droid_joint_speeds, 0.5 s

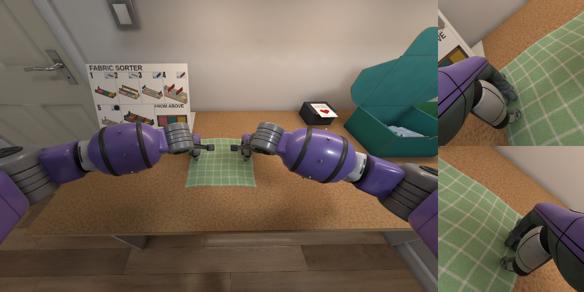R joints 89 39 -74 105 31 -74 67, 565 -105 15, 1 1 -100, 100 1 1, 18, tips 15 32 124, 21 65 125, 4 64 125, -13 66 122. L joints 98 37 -86 104 33 -73 75, 566 90 14, 1 0 -100, -100 -1 -1, 14, tips 16 -35 123, 21 -64 125, 4 -65 125, -12 -60 122. Torso joints 362. Base. Head 0 46. Camera 186 0 463, 70 0 -72, 0 -100 0

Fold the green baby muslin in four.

[0.01, 0.01, 0.01, 0.02, 0.02, -0.02, 0.00, 0.69, 0.001, -0.007, 0.000, 0.000, 0.000, 0.000, -0.002, 0.004, 0.002, 0.000, 0.000, 0.000, 0.01, 0.01, 0.01, 0.03, 0.02, -0.02, 0.00, 0.82, 0.000, 0.002, 0.001, 0.000, 0.000, 0.000, 0.000, 0.000, 0.000, 0.000, 0.002, 0.000, 0.000, 0.000, 0.000, 0.000, 0.00, 0.00]
